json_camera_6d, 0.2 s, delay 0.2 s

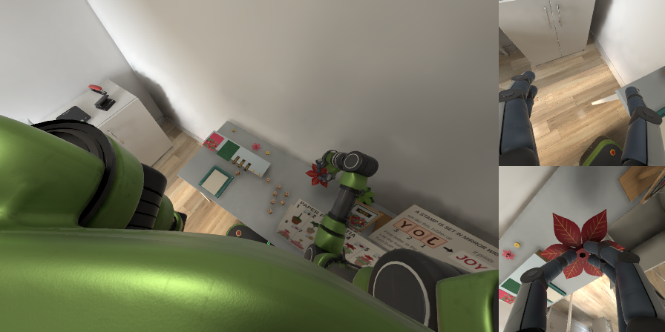R 330 35 765, 0 44 90, 36 84 -41, 12, tips 0 -16 145, 12 11 146, -12 15 147. L -621 81 784, -29 -28 92, 90 -41 16, 126, tips 0 75 145, 12 -74 147, -12 -74 147. Base. Camera 1013, 0 -43 -90
{"right": {"position": [0.330, 0.035, 0.765], "rotation": [0.931, -0.328, 0.160, 0.365, 0.835, -0.412], "gripper": 0.012, "thumb": [0.000, -0.016, 0.145], "index": [0.012, 0.011, 0.146], "middle": [-0.012, 0.015, 0.147]}, "left": {"position": [-0.621, 0.081, 0.784], "rotation": [-0.332, -0.869, -0.367, 0.897, -0.411, 0.161], "gripper": 0.126, "thumb": [0.000, 0.075, 0.145], "index": [0.012, -0.074, 0.147], "middle": [-0.012, -0.074, 0.147]}, "base": [0.000, 0.000, 0.000]}

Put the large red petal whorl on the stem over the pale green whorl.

{"right": {"position": [0.450, 0.047, 0.753], "rotation": [0.987, -0.145, 0.071, 0.162, 0.883, -0.442], "gripper": 0.000, "thumb": [0.000, -0.009, 0.142], "index": [0.012, 0.007, 0.145], "middle": [-0.012, 0.007, 0.144]}, "left": {"position": [-0.621, 0.081, 0.784], "rotation": [-0.332, -0.869, -0.366, 0.897, -0.411, 0.162], "gripper": 0.126, "thumb": [0.000, 0.075, 0.145], "index": [0.012, -0.074, 0.147], "middle": [-0.012, -0.074, 0.147]}, "base": [0.000, 0.000, 0.000]}
